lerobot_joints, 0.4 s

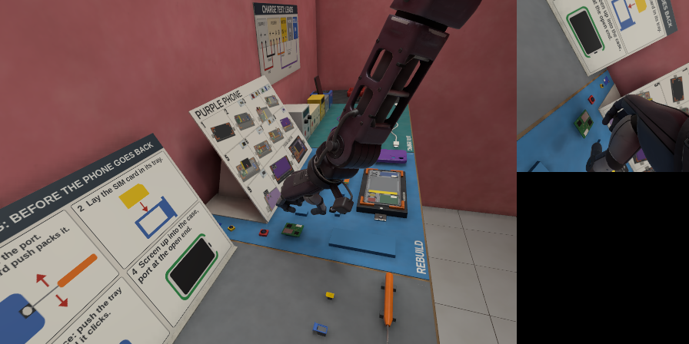R joints 29 121 -100 107 -13 -22 121, 131 -630 857, -20 -29 -94, 81 -59 0, 20, tips 13 13 91, 15 56 91, 5 37 62, -8 34 55, -18 32 50. Torso joints 638. Base. Camera 309 -186 1201, -19 -87 -45, -95 27 -12
{"j1.pos": 29.3, "j2.pos": 120.6, "j3.pos": -99.6, "j4.pos": 106.7, "j5.pos": -12.7, "j6.pos": -22.5, "j7.pos": 120.5, "grip.pos": 25, "thumb_x.pos": 13.4, "thumb_y.pos": 13.3, "thumb_z.pos": 90.7, "index_x.pos": 14.8, "index_y.pos": 55.9, "index_z.pos": 91.4, "middle_x.pos": 5.2, "middle_y.pos": 36.6, "middle_z.pos": 62.3, "ring_x.pos": -8.0, "ring_y.pos": 33.7, "ring_z.pos": 55.3, "little_x.pos": -18.2, "little_y.pos": 32.5, "little_z.pos": 50.3, "t1.pos": 638.0, "forward.pos": 0.0, "left.pos": 0.0, "turn_left.pos": 0.0}

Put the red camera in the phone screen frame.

{"j1.pos": 14.3, "j2.pos": 113.1, "j3.pos": -82.9, "j4.pos": 99.6, "j5.pos": 1.1, "j6.pos": -26.1, "j7.pos": 110.4, "grip.pos": 21, "thumb_x.pos": 13.5, "thumb_y.pos": 13.0, "thumb_z.pos": 90.7, "index_x.pos": 15.7, "index_y.pos": 48.0, "index_z.pos": 91.6, "middle_x.pos": 5.2, "middle_y.pos": 36.6, "middle_z.pos": 62.2, "ring_x.pos": -8.1, "ring_y.pos": 33.8, "ring_z.pos": 55.0, "little_x.pos": -18.1, "little_y.pos": 32.5, "little_z.pos": 50.4, "t1.pos": 637.9, "forward.pos": -0.2, "left.pos": -0.2, "turn_left.pos": 0.0}
